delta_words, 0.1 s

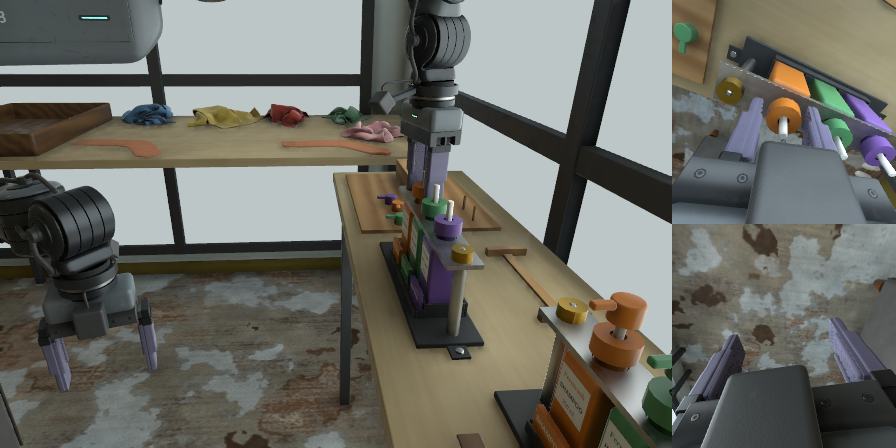R -297 413 471, 0 100 0, -93 0 -37, 94. L 138 223 661, 0 100 0, 31 0 -95, 45. Base. Camera 1163, 0 40 92, 100 -1 0

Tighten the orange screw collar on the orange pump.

R right 0 L right 0 ccw 27
